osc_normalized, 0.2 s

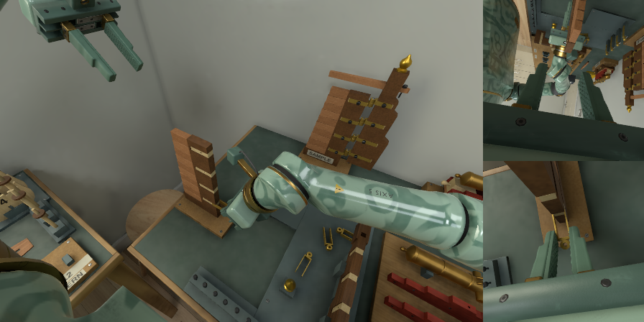R 391 186 75, 4 56 -83, 100 -8 0, 16. L 386 370 358, -5 -70 -71, 100 -7 0, 40. Base. Camera 181 39 486, 62 34 -71, 48 -88 0

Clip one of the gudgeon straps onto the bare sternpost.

[0.001, 0.035, -0.001, 0.000, 0.000, 0.000, 1.00, 0.000, 0.000, 0.000, 0.000, 0.000, 0.000, 0.28, 0.000, 0.000, 0.000]
